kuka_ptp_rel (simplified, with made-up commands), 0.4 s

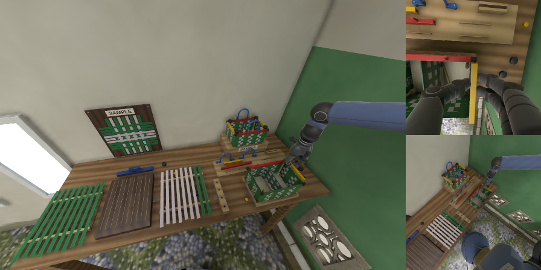R joints 113 64 -130 110 -69 -1 -151, 663 -514 167, 2 -5 -100, 23 -97 5, 7, tips 0 -15 176, 15 14 178, -15 15 177. Torso joints 797. Base. Camera 141 -6 823, 76 3 -65, 4 -100 -1

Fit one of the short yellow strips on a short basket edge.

PTP_REL {A1 -0.49, A2 -0.27, A3 0.04, A4 -0.36, A5 0.38, A6 -0.11, A7 -0.06}
GRIP(0.0)
